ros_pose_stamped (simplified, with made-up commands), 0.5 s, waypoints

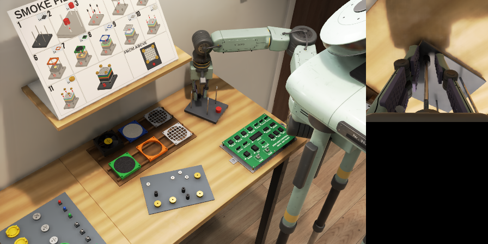R 686 38 36, 0 0 -100, -58 -81 0, 24. Base. Camera -254 884 1164, 54 -44 -71, -62 -78 1
pose: {position: {x: 0.6855, y: 0.0376, z: 0.0364}, orientation: {x: 0.952, y: -0.305, z: -0.001, w: 0.000}}
gripper: {position: 0.0236}
base: {forward: 0.0000, left: 0.0000, turn_left: 0.000}

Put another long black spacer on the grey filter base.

pose: {position: {x: 0.6854, y: 0.0377, z: 0.0687}, orientation: {x: 0.952, y: -0.305, z: -0.001, w: 0.000}}
gripper: {position: 0.0235}
base: {forward: -0.0001, left: 0.0000, turn_left: 0.000}
